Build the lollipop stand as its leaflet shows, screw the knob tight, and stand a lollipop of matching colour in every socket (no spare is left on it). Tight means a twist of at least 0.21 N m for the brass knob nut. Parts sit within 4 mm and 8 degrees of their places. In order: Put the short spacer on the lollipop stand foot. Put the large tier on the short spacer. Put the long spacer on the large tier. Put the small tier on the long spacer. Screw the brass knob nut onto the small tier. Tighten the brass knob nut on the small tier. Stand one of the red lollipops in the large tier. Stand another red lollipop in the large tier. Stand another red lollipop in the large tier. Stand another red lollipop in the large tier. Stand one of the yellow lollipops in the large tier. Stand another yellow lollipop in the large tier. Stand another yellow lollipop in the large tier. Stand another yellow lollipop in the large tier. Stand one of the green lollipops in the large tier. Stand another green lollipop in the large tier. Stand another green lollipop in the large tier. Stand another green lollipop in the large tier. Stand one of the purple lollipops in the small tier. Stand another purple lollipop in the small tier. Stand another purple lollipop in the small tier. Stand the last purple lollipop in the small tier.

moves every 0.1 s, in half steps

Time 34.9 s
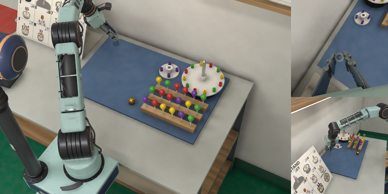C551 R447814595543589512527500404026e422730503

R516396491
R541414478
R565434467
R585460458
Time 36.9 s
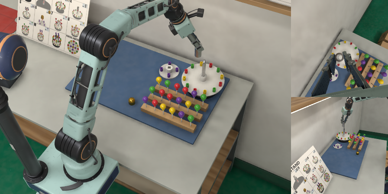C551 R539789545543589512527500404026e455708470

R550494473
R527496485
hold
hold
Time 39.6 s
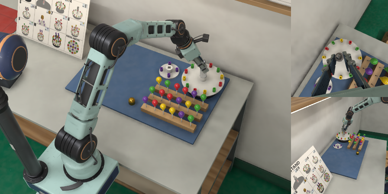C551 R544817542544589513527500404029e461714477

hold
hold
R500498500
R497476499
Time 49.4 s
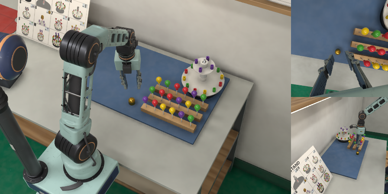C551 R469821524503600504600497495042e444699456

R482540495495478504500
R493528498497486503500
R499514498
hold
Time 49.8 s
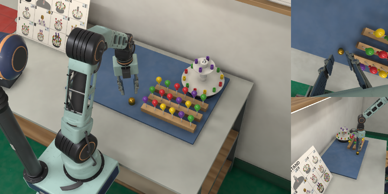C551 R465828523500600500600500510042e447701459

hold
hold
R505524496
R508548493
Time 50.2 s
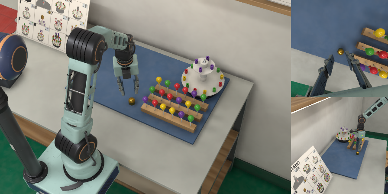C551 R465830522500600500600500510042e448702460

R507554496
R503550497500500500500e528518527
R499546498
R500540500
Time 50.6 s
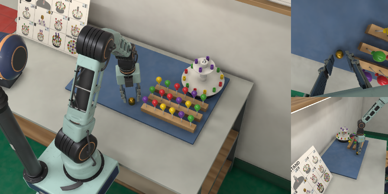C551 R466840522500600500600500510042e453705466

R500522500
hold
hold
R500500500500500500482
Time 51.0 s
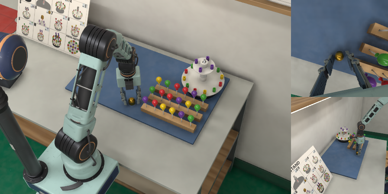C551 R466844522500600500600500510042e454707468

hold
hold
hold
hold
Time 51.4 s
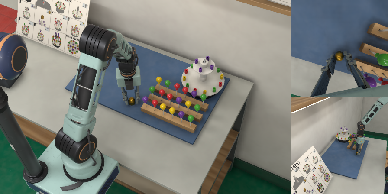C551 R466845522500600500600500510030e454707468

hold
R498494501500500500492
R498470501500494500500
R500442500500486500500
R502420499500476500500
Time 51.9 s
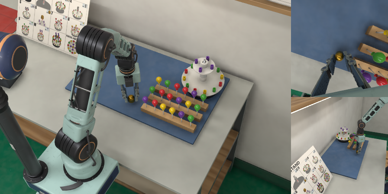C551 R466838522500600500599500515029e452704464

R500410500500468500500
R501408502500464500500
R503412501498464501500
R509418503499464503500
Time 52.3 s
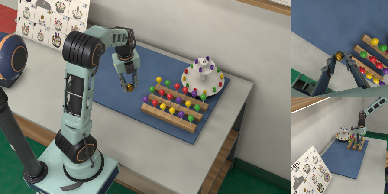C551 R466819522500600500592500539029e445699453

R518424505501464502500
R532440509500466500500
R545454515500466500500
R562470518500464500500
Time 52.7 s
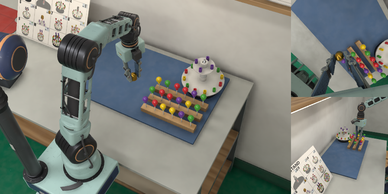C551 R473805524500600500578500563029e444698450

R576482520500464500500
R583490522500464500500
R586494525499464498500
R588496524501464497500
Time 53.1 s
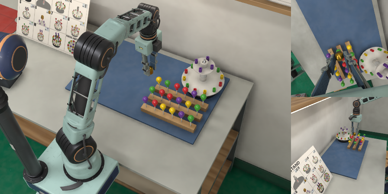C551 R488801528499600500560501580029e455702455

R587496522501464497500
R587494522502466499500
R586494525502466499500
R588494524501464497500
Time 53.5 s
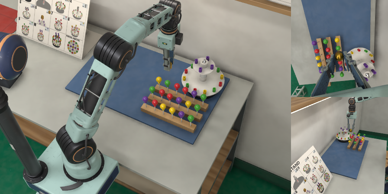C551 R510800533499600500533501594029e468709460

R588496524501464497500
R588496524501464497500
R588496524500464500500
R585494523500466500500
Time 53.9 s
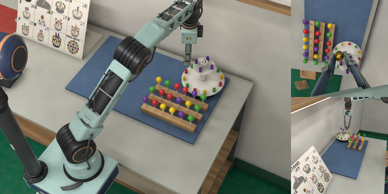C551 R527799538499600500509500600029e481721468

R579496523501468497500
R563496520501474497500
R545496515501480497500
R523498507
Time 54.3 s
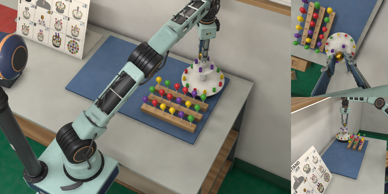C551 R544798543499600500485500599029e488735476

R507498502
hold
hold
R502510499
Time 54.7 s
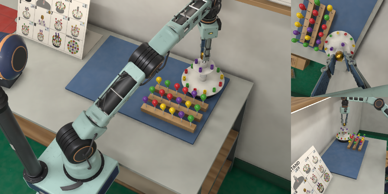C551 R545798543500600500484500599029e489736476

R502518499
R502520499
R500514500
R500508500
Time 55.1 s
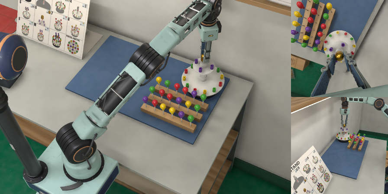C551 R545801543500600500484500599029e489736476

hold
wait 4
R500506500
R502506499
hold
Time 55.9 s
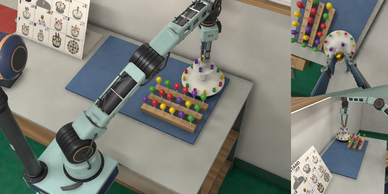C551 R545801543500600500484500599029e489736476

R499504498
hold
R497504499
R498506501
R499504503
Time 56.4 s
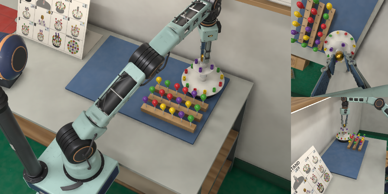C551 R545801543500600500484500599029e489735475

R499504504
R501504504
R503504503
hold
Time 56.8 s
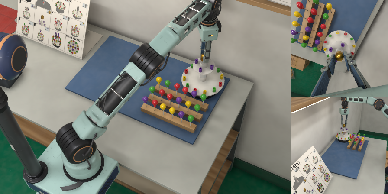C551 R545801543500600500484500599029e489737476

R502506499
R504506499
R505504496
R504504494
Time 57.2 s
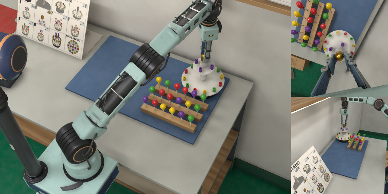C551 R546801543500600500484500599029e489737476

R502504493
R498500501
hold
R501504502
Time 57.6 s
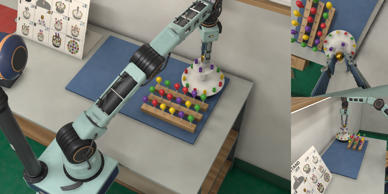C551 R546802543500600500484500599029e489736476

R500504500
R500504500
R500504500
R500504500
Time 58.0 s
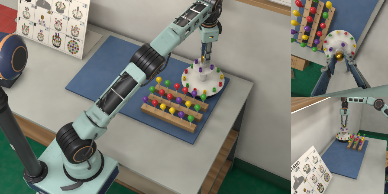C551 R546803543500600500484500599029e489737476

R500504500
R500504500
hold
R500506500
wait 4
R500506500499498503500
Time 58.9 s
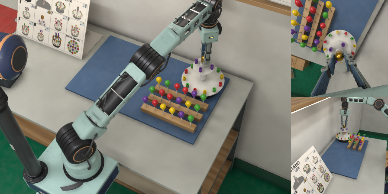C551 R546803543500600500484500599029e490737476

R500500500500500500500
hold
hold
hold
hold
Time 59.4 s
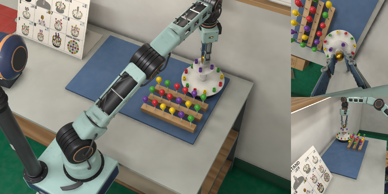C551 R546803543500600500484500599029e489736476

R500500500500544500500
R500500500500588500500
R501500502500604500500
R501500502500604500500
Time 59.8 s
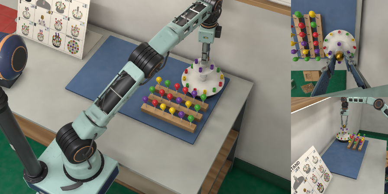C551 R546803542500600500536500593029e488736477

R501500502500604500500
R501500504500604500500
R501500504499604498500
R502500506499604498500
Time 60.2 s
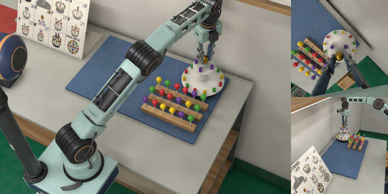C551 R545803542500600500592500540029e486735478

R502500506500604500500
R504500505502604499500
R504500505501604497500
R504500505501606497500
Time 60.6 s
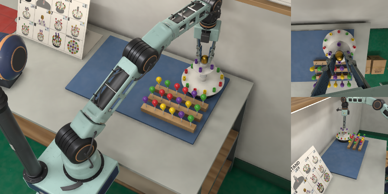C551 R545803542499600499593500463029e484734481

R506500506501604497500
R506500506501604497500
R506500504501602497500
R508500504501606497500
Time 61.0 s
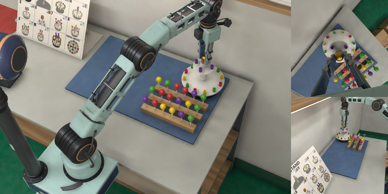C551 R545803542499600500539500408029e482734483

R508500504499604498500
R508500504499604496500
R507500502499604496500
R507500502499604496500
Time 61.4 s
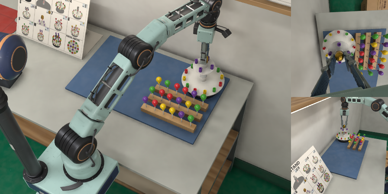C551 R545804543499600500462500407029e480735485

R507498502499606498500
R506498500499602498500
R506498500499602498500
R506498500499604498500
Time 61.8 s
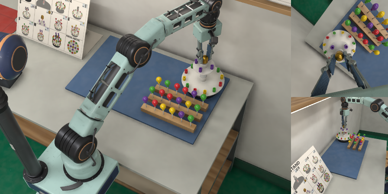C551 R545804543499600500407499462029e478735487

R506498498499604498500
R504498499499596498500
R504498499499560498500
R504498499499522498500
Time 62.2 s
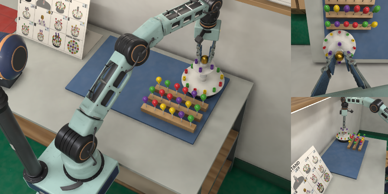C551 R545804543499600501404499526029e477736489

hold
hold
R502498499499498498514
R502498499499498498509
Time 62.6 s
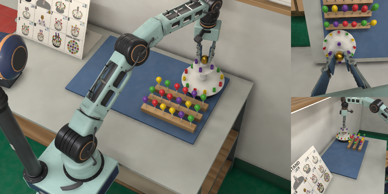C551 R546804543499600501404499528029e477736489

R502500499
hold
R500500500500492500500
R500500500500456500500
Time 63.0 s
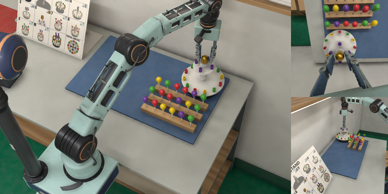C551 R546804543500600500403500525039e477735489

R500500500500418500500
R500500500500400500500
R500500500500396500500
R499500498498396501500
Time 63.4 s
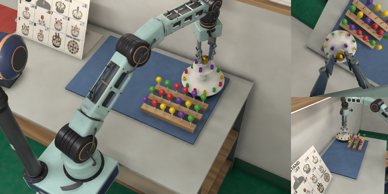C551 R546803543500600500406500467039e478735487

R500500500498396501500
R500500500500396500500
R500502500501396502500
R500500500501396502500
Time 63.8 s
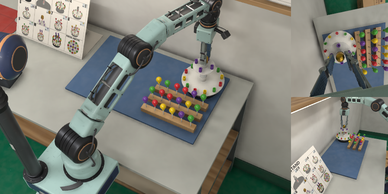C551 R546803543500600500468500405039e480735485

R500502500500398500500
R500500500500398500500
R500500500500396500500
R500500500500396500500
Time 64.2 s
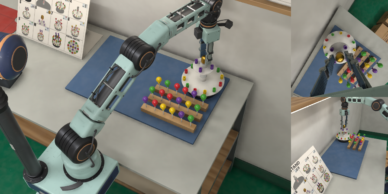C551 R546804543500600500544500410039e482735483

R498500501500398500500
R500500500500396500500
R502500499500394500500
R500500500500396500500
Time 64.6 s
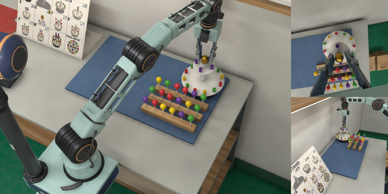C551 R546804543500600500595500468039e484734481

R499500498500396500500
R499500498498396501500
R500500500498396501500
R501502502500396500500e515506487
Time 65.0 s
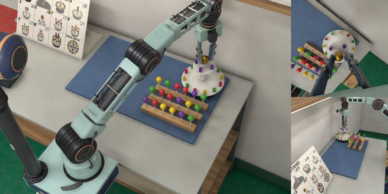C551 R546804543500600500589500545039e486735479

R500500500500396500500
R501498497500396500500
R500500500501398502500
R498502501501398502500
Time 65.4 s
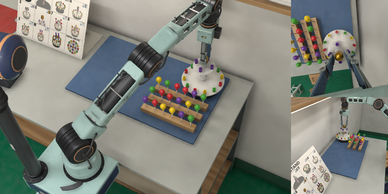C551 R546803543500600500531500595039e488736477

R500500500500402500500
R500500500500432500500
R501500502500462500500
R500500500500484500500
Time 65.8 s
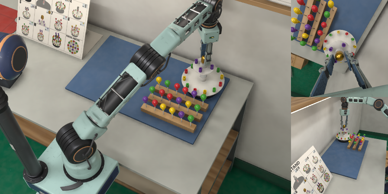C551 R546804543500600500478500598039e490737476

hold
R500500500
R501500502502500499486
hold
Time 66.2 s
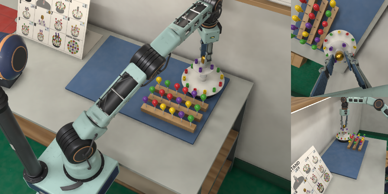C551 R546804543500600500476500597038e490737476

hold
hold
hold
R500502500500502500493
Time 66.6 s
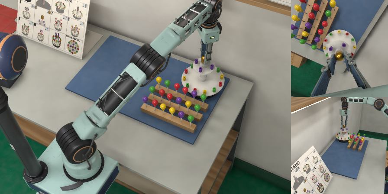C551 R546803543500600500476500597029e490736475

R500502500500508500504
R500502500500544500500
R500502500500584500500
R500502500498604501500
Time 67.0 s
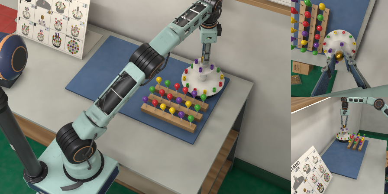C551 R546803543500600500509500600029e489736476

R501502502500606500500
R499500503500604500500
R499500504500604500500
R501500504500606500500
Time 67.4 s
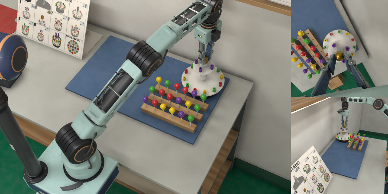C551 R546804542500600500571500570029e487735478

R502500506500606500500
R502500506499606498500
R502500506499606498500
R504500507501604497500
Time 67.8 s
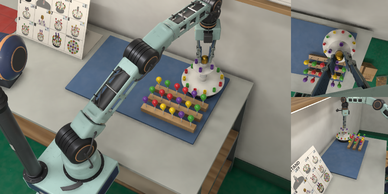C551 R545804542500600499599500487029e484735480

R504500507501606497500
R506500506501606497500
R506500504501608497500
R506500504501606497500
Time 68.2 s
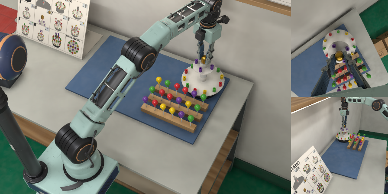C551 R545804542499600499560500420029e482735483

R506500504501606497500
R508500504501606497500
R507500502501606497500
R507500502499606496500
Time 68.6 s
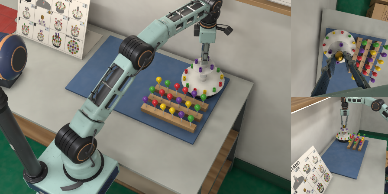C551 R545804543499600500494500400029e481735484

R507500502499606496500
R507500502499604498500
R506500500499604498500
R504500501499608498500
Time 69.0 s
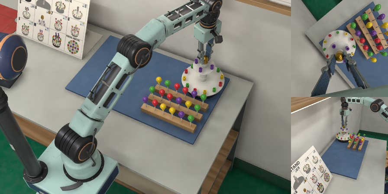C551 R545804543499600500417499444028e479735487

R504500501499606498500
R504500501499604498500
R504500501499598498500
R504498501499562498500
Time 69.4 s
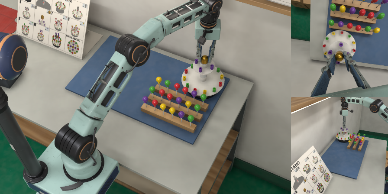C551 R545804543499600500402499518028e477736489

R503498501499522498500
hold
hold
R502498499501498497515
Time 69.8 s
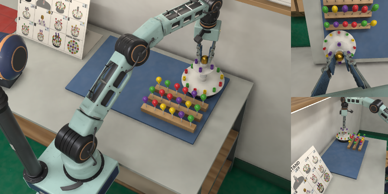C551 R545804543499600500404499528028e477736489

R502498499501498497510
hold
hold
R502500499498492501500
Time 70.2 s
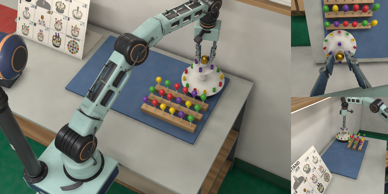C551 R546804543500600501404500528039e476735489

R502500499498456501500
R500502500500418500500
R500500500500400500500
R500498500500396500500
